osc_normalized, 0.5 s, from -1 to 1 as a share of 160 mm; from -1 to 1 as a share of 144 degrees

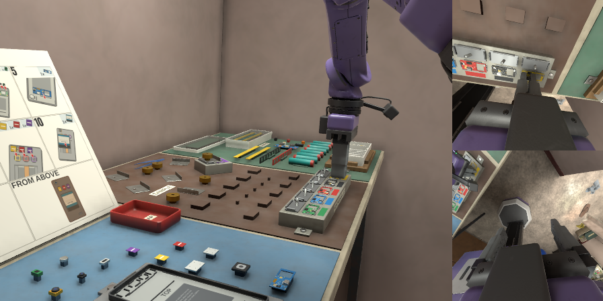R 338 -257 308, 0 0 -100, 0 -100 0, 94. L 502 -48 38, 0 0 -100, 56 -83 0, 7. Base. Camera -70 591 252, 83 -52 -21, -52 -85 3

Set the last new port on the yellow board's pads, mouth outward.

[0.000, 0.000, 0.000, 0.000, 0.000, 0.000, -1.00, 0.001, -0.002, 0.008, 0.000, -0.001, 0.000, 0.73, 0.000, 0.000, 0.000]
